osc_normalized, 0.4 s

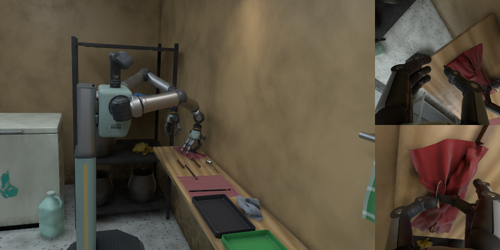R 582 57 28, -9 -1 -100, -90 -42 9, 1, tips 0 -9 126, 23 78 145, 0 10 131, -23 89 140. L 484 255 95, 1 -1 -100, 76 -65 1, 26, tips 0 22 145, 23 -21 147, 0 -21 147, -23 -21 146. Base. Camera -91 -1903 691, 29 93 -23, 96 -29 6

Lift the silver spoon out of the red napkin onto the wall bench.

[-0.141, -0.014, 0.028, 0.004, 0.028, -0.063, 1.00, 0.000, 0.000, 0.000, 0.000, 0.000, 0.000, 0.000, 0.000, 0.000, 0.000, 0.000, 0.000, 0.040, -0.007, -0.003, -0.003, 0.005, -0.268, 0.58, 0.000, 0.007, 0.001, 0.000, 0.000, 0.000, 0.000, 0.000, 0.000, 0.000, 0.000, 0.000, 0.000, 0.000, 0.000]
